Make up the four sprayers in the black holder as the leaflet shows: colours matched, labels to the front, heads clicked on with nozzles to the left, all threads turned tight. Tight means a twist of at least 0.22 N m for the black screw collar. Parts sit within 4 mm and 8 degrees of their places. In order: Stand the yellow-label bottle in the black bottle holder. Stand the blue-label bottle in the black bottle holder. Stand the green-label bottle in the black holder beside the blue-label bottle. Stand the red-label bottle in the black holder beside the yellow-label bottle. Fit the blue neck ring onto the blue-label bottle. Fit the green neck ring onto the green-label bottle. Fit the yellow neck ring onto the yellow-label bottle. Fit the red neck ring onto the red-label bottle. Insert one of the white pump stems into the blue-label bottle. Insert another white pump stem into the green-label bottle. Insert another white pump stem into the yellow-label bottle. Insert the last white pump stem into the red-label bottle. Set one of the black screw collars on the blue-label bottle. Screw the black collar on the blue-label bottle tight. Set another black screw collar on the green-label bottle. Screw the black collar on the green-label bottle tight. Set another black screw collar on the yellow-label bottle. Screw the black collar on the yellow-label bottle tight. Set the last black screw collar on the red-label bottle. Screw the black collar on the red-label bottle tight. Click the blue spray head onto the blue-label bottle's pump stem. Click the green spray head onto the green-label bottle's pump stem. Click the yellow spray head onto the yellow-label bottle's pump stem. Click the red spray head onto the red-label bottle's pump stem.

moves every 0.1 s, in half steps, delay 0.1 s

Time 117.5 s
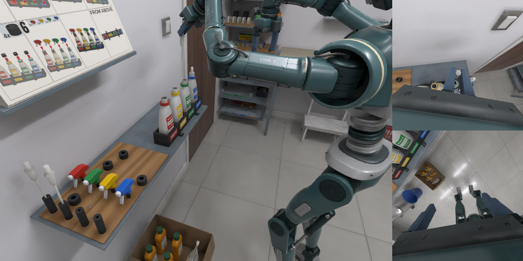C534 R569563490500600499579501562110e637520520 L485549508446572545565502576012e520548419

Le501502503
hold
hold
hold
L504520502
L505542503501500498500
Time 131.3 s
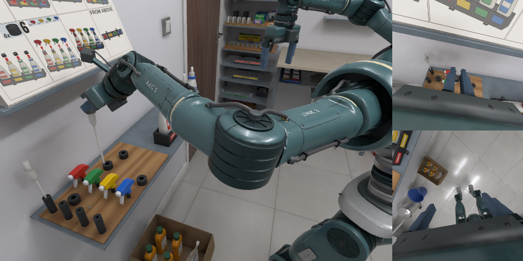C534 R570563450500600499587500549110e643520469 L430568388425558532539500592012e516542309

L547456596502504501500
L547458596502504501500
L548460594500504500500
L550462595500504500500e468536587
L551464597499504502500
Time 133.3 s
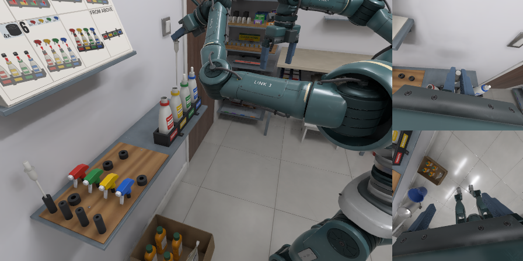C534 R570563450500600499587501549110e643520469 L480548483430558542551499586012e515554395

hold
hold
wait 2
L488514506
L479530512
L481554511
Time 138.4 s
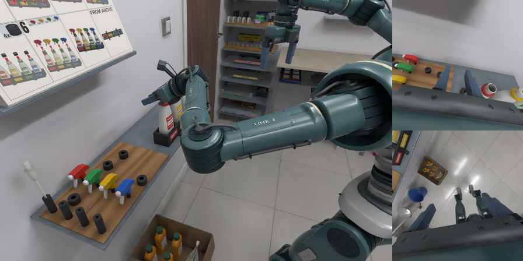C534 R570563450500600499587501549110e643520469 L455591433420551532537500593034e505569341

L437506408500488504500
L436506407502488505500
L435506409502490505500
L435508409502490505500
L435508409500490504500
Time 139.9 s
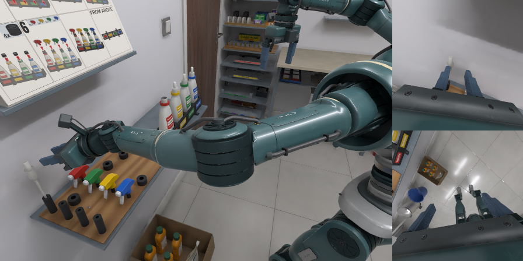C534 R570563450500600499587501549110e643520469 L402597365408538511512500599034e511552318

L475508497
L491502500
L499500502
hold
hold
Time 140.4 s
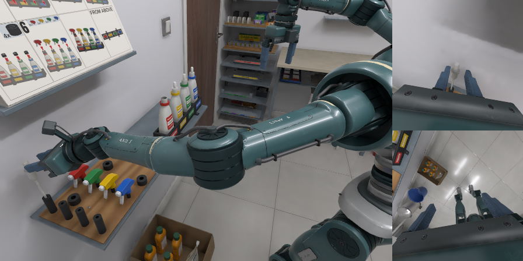C534 R570563450500600499587501549110e643520469 L395599362408538510511501599034e509558322

L484502501502498501500
L469506501
L463510502
L468510502
L481506502
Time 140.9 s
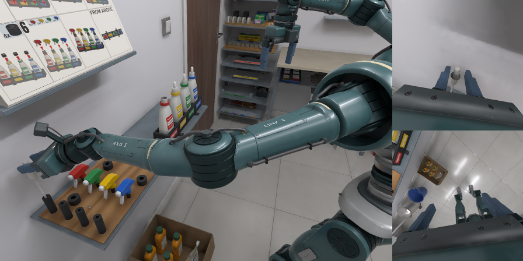C534 R570563450500600499587501549110e643520469 L389601363408538509510500600034e508563327

hold
hold
L500500500500500500473
L500500500
hold
hold
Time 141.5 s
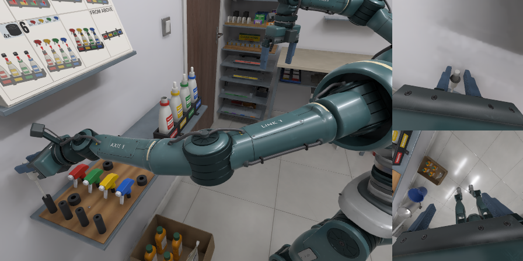C534 R570563450500600499587501549110e643520469 L388601363408537509510500600025e507565331

hold
hold
hold
hold
L501476498
L501450498
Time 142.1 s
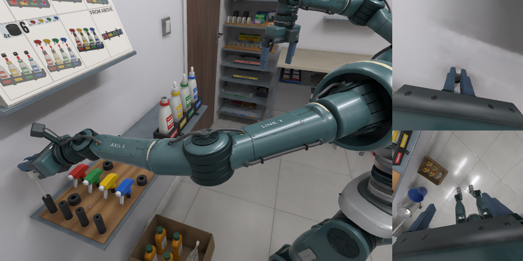C534 R570563450500600499587501549110e643520469 L388601363408538509510500600012e507565330

L501430498
L500426500
L500434500
L504450502
L519476507
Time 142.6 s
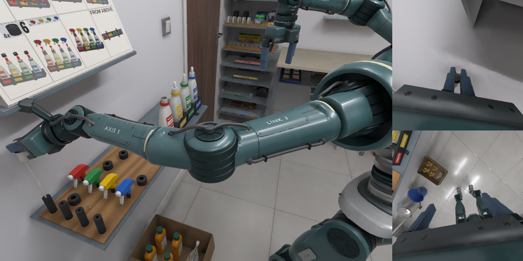C534 R570563450500600499587501549110e643520469 L388584363408537509510500600012e507559327

L538496514499502502500
L560508527499504502500
L577506539500504500500
L584486551500506500500
L584464560500506500500
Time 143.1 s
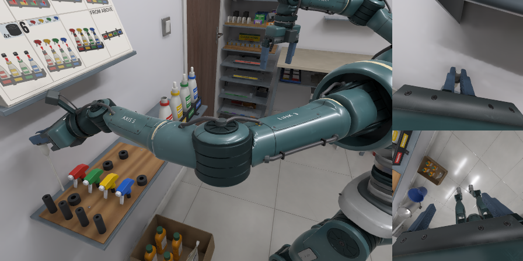C534 R570563450500600499587500549110e643520469 L402582369408537511512501599012e510551318

L580450565500506500500e509484480
L576444569500506500500
L574446573500506500500
L575454575500506500500
L578460579500508500500
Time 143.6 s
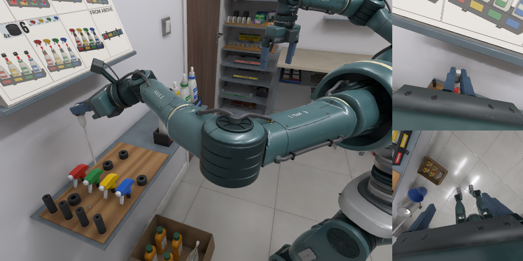C534 R570563450500600499587500549110e643520469 L423570387408537516518501598012e513547314

L577466581500508500500
L579470582500508500500
L579474582500508500500
L579474582500506500500
L578476583499506502500
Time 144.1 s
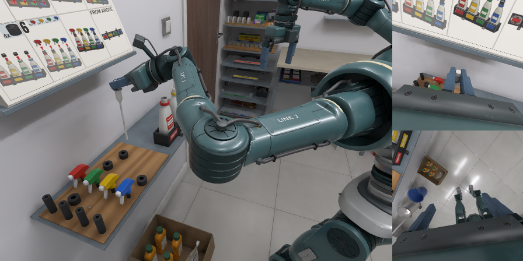C534 R570563450500600499587500549110e643520469 L446561409410537523525501597012e508555324

L578476583499506502500
L579476582500508500500
L579474582500508500500e485526592
L579474582500506500500e489518601
L579474584499506502500e495516604
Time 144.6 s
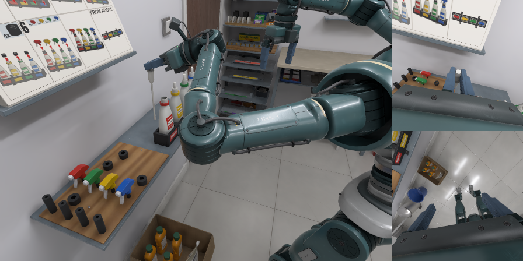C534 R570563450500600499587500549110e643520469 L465555428411537528530502595012e504562341

L578474583499506502500e502508607
L575476580500506500500e508502604
L571476574500504500500e514498597
L558482559500504500500e513494575
L540488541
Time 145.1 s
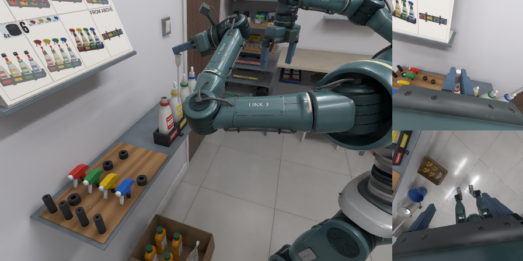C534 R570563450500600499587500549110e643520469 L486549450413537532535503594012e506563372

L519494520
L507498508
hold
hold
L500500500
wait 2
L479500508
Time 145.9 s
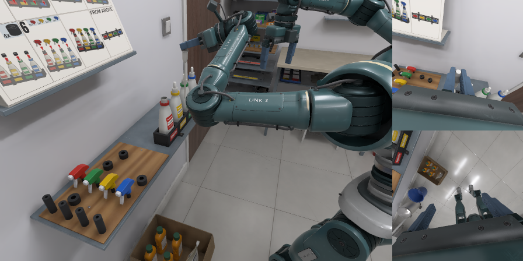C534 R570563450500600499587501549110e643520469 L488548453413537532536502593012e507563376

L456500517
L435502525
L426500529
L429500528
L440504524502502501500
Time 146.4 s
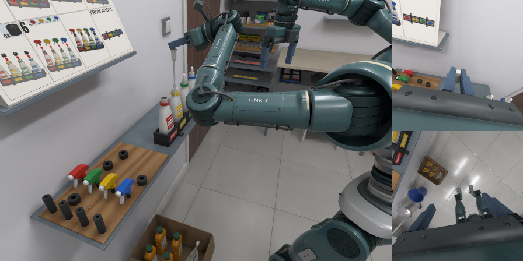C534 R570563450500600499587501549110e643520469 L476548458413537532535502594012e507563376

L461518517
L480536508
L494558504
L497574501e499524479
L500584500
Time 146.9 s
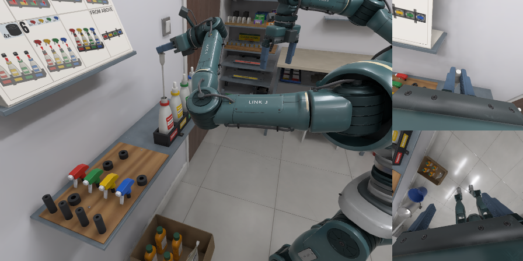C534 R570563450500600499587501549110e643520469 L467555461413537533536501593012e507566375

L500584500
L502582501
L500572500
L500554500
L500534500
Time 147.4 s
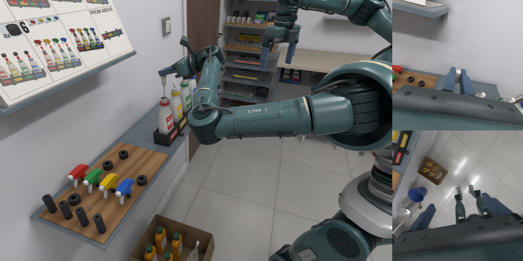C534 R570563450500600499587501549110e643520469 L467576461413537533536502593012e508574371

L502518501
hold
hold
hold
hold
L496522498501500498500
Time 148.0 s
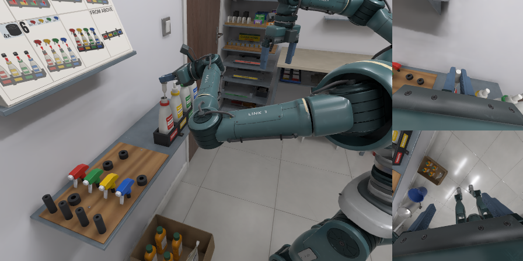C534 R570563450500600499587501549110e643520469 L467581461413537533536502593012e508576370

L495546497
L495564497
L498564499e504516491
L502550501
L500534500
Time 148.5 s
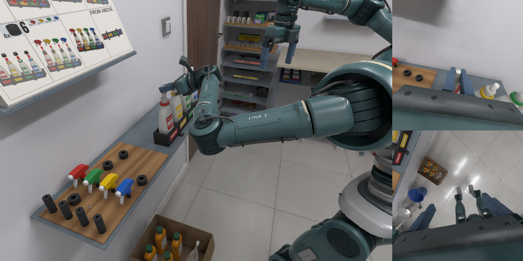C534 R570563450500600499587501549110e643520469 L467593461413537533536501593012e509579369

L500518500
hold
hold
L500504500500500500522
hold
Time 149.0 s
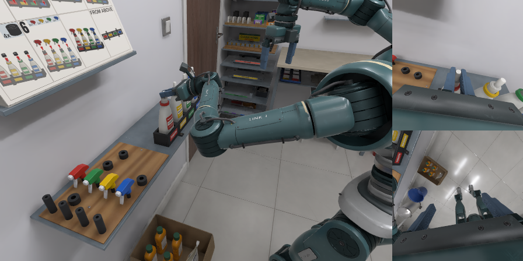C534 R570563450500600499587501549110e643520469 L467597461413537533535501594012e510581368

hold
hold
hold
hold
hold
hold
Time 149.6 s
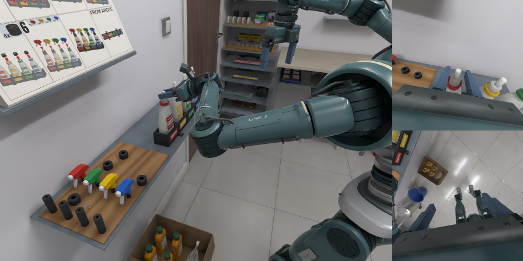C534 R570563450500600499587501549110e643520469 L467597461413537533535501594034e510581368

L513492495
L529482490501500498518
L538470485
L539458483
L536446486
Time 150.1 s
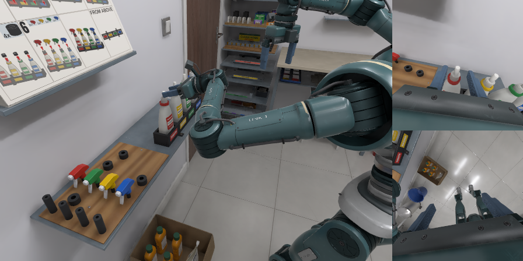C534 R570563450500600499587501549110e643520469 L473593459413537533536500593051e509580367

L530442488
L524450491
L517464493
L508482497e496488500
L503494499
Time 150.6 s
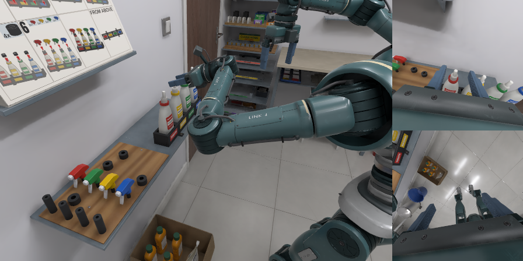C534 R570563450500600499587501549110e643520469 L479581456413537533536500593052e508577367

hold
hold
B501500500
B508499500
B520497500
L498502504 B535495500
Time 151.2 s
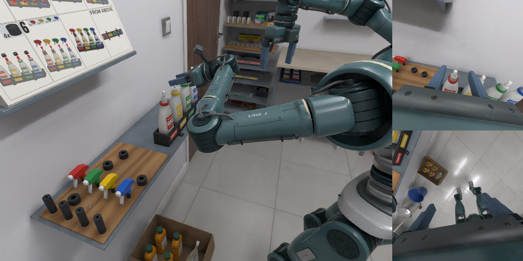C534 R570563450500600500587500549110e642520470 L479580456413537533536500593052e508576368

B547493499
B556492499
B561492499
B562492500
B559492500
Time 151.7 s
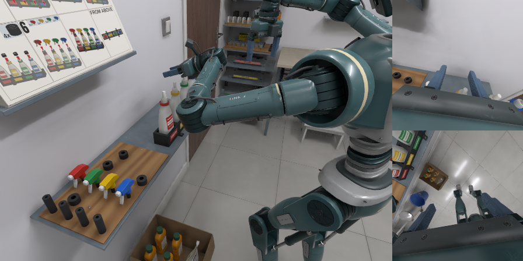C534 R561563474500600499587501549110e634520493 L470580480413537533536500593052e499576391

B551493499
B541494499
B528496500
B513498500
hold
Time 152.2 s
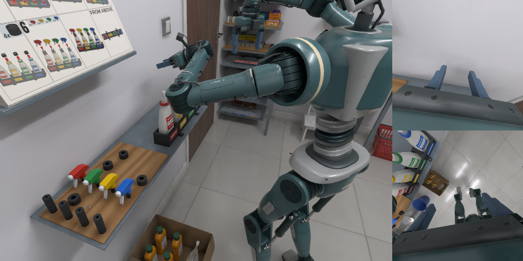C534 R552564498500600499588501548110e625520516 L461581504413537533536500593052e489576415

hold
hold
hold
hold
hold
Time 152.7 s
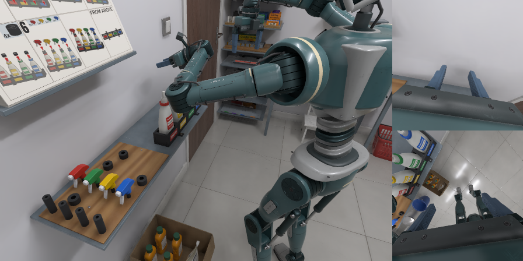C534 R552563498500600499588501548110e625520517 L461580504413537533536500593052e489576416

hold
L496508476498496495500
L491516449496492489500
L485526420495488482500
L482530403493484477500
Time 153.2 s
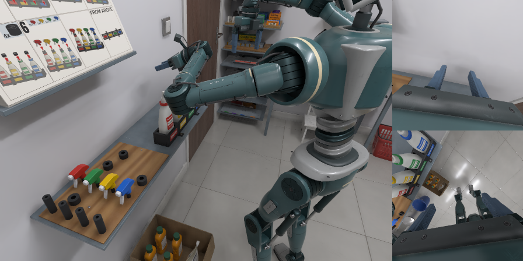C534 R552563498500600499588501548110e625520517 L460582498414542530533500595052e489576412

L481536391491480472500
L484538390492480470500
L485538391495480469500e497466417
L486538394495478469500e500460420
L487538396495478469500e505454425
